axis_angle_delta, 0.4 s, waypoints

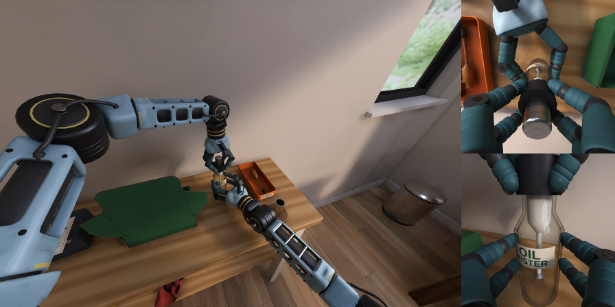R 552 140 66, 62 78 -5, 78 -62 0, 45, tips 18 -29 130, 19 32 131, -19 33 131, -19 -30 131. L 557 142 149, 0 -1 -100, -57 82 -1, 22, tips 19 18 129, 19 -20 130, -19 -15 130, -19 14 130. Base. Camera 137 17 537, 78 15 -61, 19 -98 0

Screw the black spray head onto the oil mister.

right position: 0.1 0.0 0.0; rotation: -0.63 0.78 -0.04 0.6; gripper: 3.1; thumb: 0.0 3.0 -1.1; index: 0.0 -4.8 -2.5; middle: 0.0 -4.8 -2.5; ring: 0.0 4.6 -2.5
left position: 0.1 0.0 -1.1; rotation: 0.01 0.00 -1.00 40.8; gripper: 0.7; thumb: -0.1 -2.7 -1.4; index: 0.0 4.1 -2.6; middle: 0.0 4.0 -2.8; ring: 0.3 -4.1 -3.1
base: -0.1 0.0 0.0
